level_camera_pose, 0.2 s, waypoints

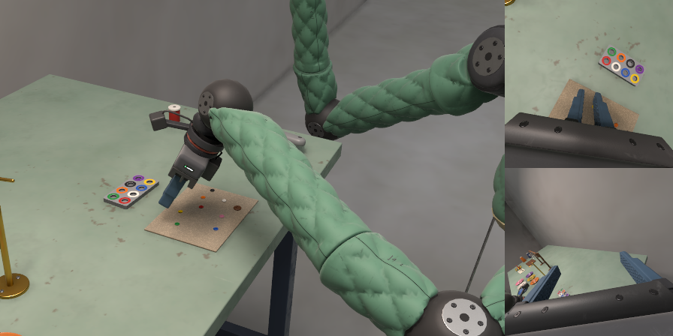R -67 316 1465, -93 18 -33, -31 16 94, 110. L -117 636 996, -46 88 7, 15 0 99, 18. Camera 683, 2 50 87, 100 -5 0
R483579616407518467469516594110 L471659499454588507515500599018

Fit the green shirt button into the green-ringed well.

R483579617 L473662494455589508516500599018
